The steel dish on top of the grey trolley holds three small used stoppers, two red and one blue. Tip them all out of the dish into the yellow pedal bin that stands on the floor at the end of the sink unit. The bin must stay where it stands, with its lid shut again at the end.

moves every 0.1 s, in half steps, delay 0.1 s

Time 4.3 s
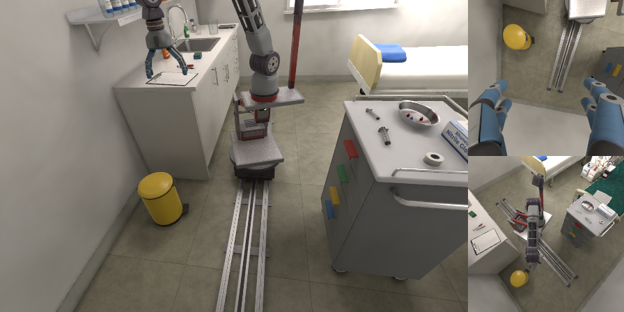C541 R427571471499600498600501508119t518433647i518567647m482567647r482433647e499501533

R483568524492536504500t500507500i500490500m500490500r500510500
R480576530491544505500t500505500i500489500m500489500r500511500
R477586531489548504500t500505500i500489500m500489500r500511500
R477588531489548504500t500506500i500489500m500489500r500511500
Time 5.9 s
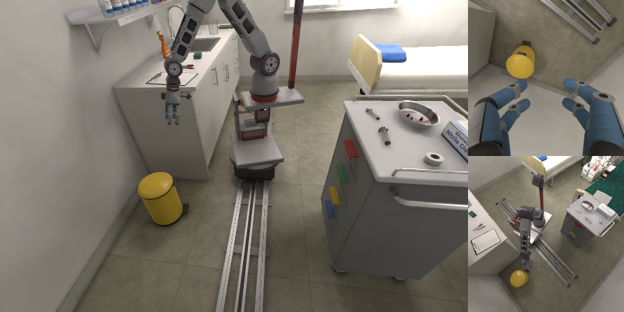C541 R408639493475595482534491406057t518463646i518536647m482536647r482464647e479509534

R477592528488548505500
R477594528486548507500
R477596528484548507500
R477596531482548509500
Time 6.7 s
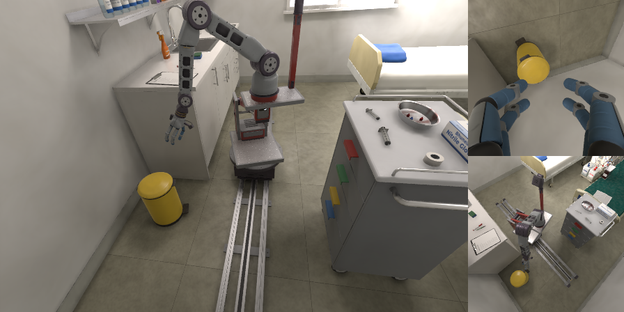C541 R398679505455588485470470409057t518463646i518536647m482536647r482464647e454534527

R477602525480542515500
R477602525479542516500
R477602525476540519500
R477602522475538521500
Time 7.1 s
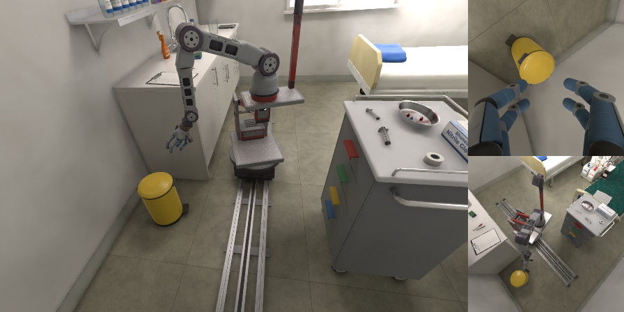C541 R392699510442581488449453428057t518463646i518536647m482536647r482464647e442555524

R478602521474536522500
R479600519473534524500
R480598518470530527500
R480596515469528529500
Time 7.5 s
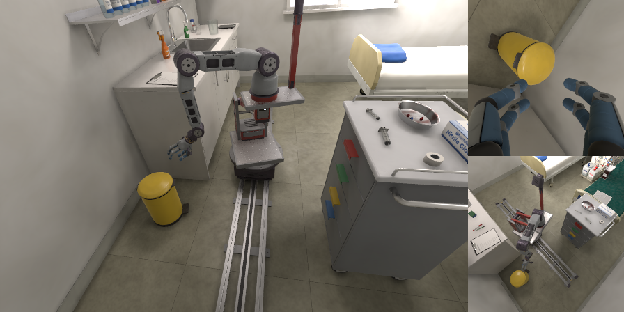C541 R387720515428569491442433453057t518463646i518536647m482536647r482464647e435582522

R480594512469524529500
R482584509470520530500
R484574507473516530500
R489560504477512525500
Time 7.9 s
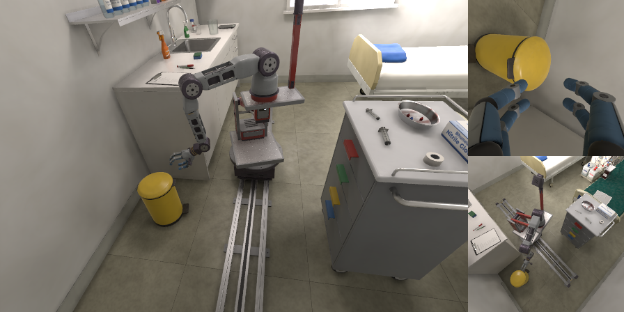C541 R383738518414551492451415480057t518463646i518536647m482536647r482464647e434612522

R490548502481510520500
R494532501487506515500
R497520500491502511500
R497508500
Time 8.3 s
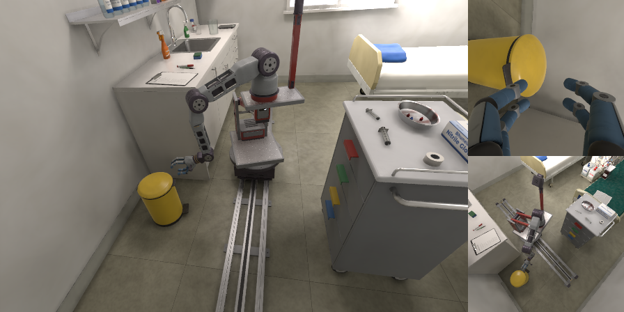C541 R381749519407536493465407496057t518463646i518536647m482536647r482463647e439633524

R498504499499500502500
R498500499
hold
hold
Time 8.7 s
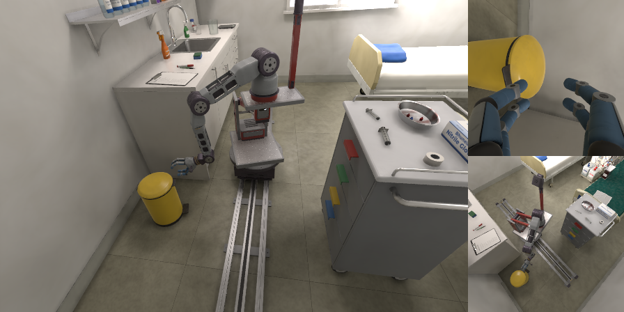C541 R381749519406534492466406497057t518463646i518536647m482536647r482463647e439634524

R498508499e500506497
R500520497e498520496
R501536496e498536496
R501548498e500548497
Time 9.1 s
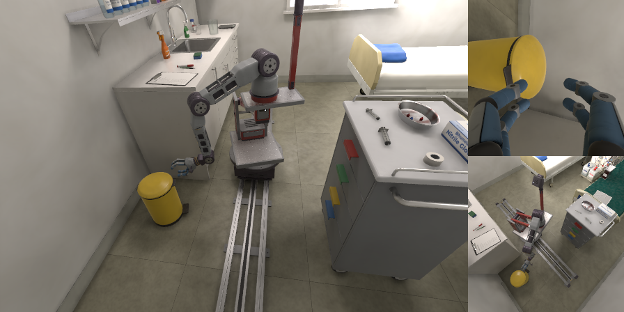C541 R381751518406534492466406497057t518463646i518536647m482536647r482463647e439636524

R500556500e501556498
R500554500e500554500
R500546500e498546499
R500542500e497542500
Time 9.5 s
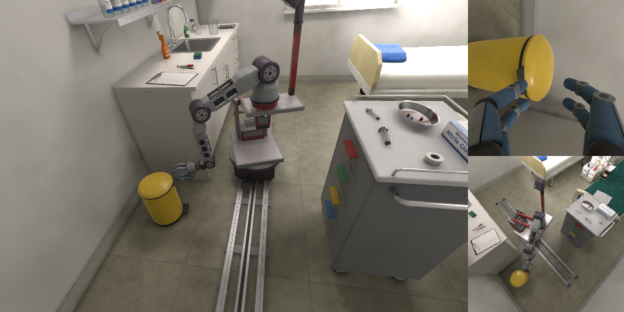C541 R381763518406534492466406497057t518463646i518536647m482536647r482463647e439648523

R500540503e497540500
R500540503e497540500
R500542503e497542500
R500544500e497544500
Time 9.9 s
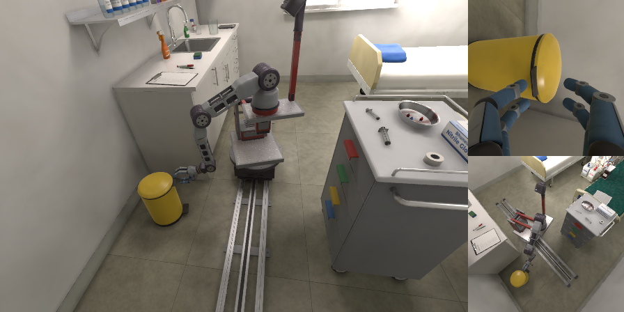C541 R381772518406534492466406497057t518463646i518536647m482536647r482463647e439657523

R502542501e497540500
R499530502e494530501
R500516503e494516501
R499504502
